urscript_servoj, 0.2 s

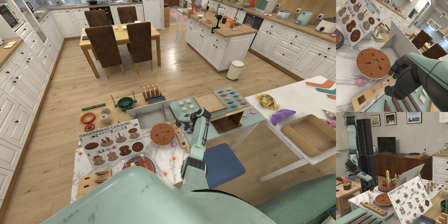R joints -35 28 65 35 -80 -71, 495 444 191, 0 0 -100, -24 97 0, 34, tips 20 29 148, 31 83 149, 8 83 149, -14 49 79. Torso joints 842. Base. Head 54 50. Camera 75 62 1038, 38 52 -77, 81 -59 0
servoj([-0.6189, 0.4933, 1.1405, 0.6030, -1.3999, -1.2322])
rq_move(179)
set_thumb([0.020, 0.029, 0.148])
set_index([0.031, 0.083, 0.149])
set_middle([0.008, 0.083, 0.149])
set_ring([-0.014, 0.049, 0.079])
set_torso([0.842])
set_base([0.000, 0.000, 0.0000])
set_head([0.9380, 0.8733])

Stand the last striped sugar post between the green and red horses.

servoj([-0.6193, 0.4909, 1.1444, 0.6025, -1.3990, -1.2318])
set_middle([0.008, 0.082, 0.149])
